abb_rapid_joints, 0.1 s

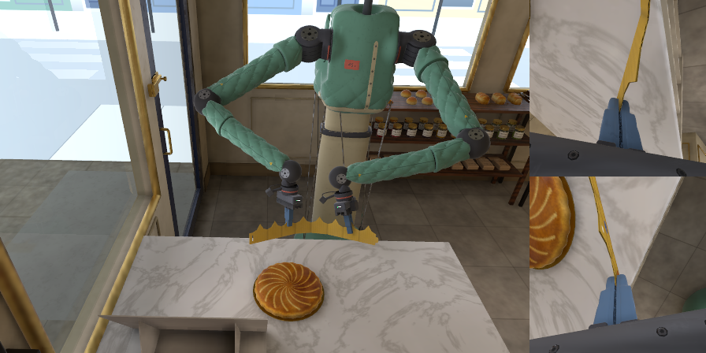R joints 56 54 -85 109 46 -64 -65, 732 -271 89, 35 4 -94, -73 -62 -29, 0. L joints 67 20 -100 97 37 -90 -29, 746 -31 91, 44 27 -86, -84 47 -28, 1. Torso joints 928. Base. Camera 1921 -239 1083, -83 -9 -55, -12 99 1
T_ROB_R: MoveAbsJ [56.4,54.3,-84.7,109.1,45.8,-63.7,-65.5], vmax, fine, tool0;
T_ROB_R: g_MoveTo 0.5;
T_ROB_L: MoveAbsJ [67.3,19.6,-99.9,97.4,37.5,-89.8,-29.0], vmax, fine, tool0;
T_ROB_L: g_MoveTo 0.9;
Set_torso [927.8];
Set_base [0.0,0.0,0.0];

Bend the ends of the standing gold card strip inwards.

T_ROB_R: MoveAbsJ [56.4,54.3,-84.6,109.1,45.7,-63.8,-65.2], vmax, fine, tool0;
T_ROB_R: g_MoveTo 13.5;
T_ROB_L: g_MoveTo 0.5;
Set_base [0.1,0.0,0.0];
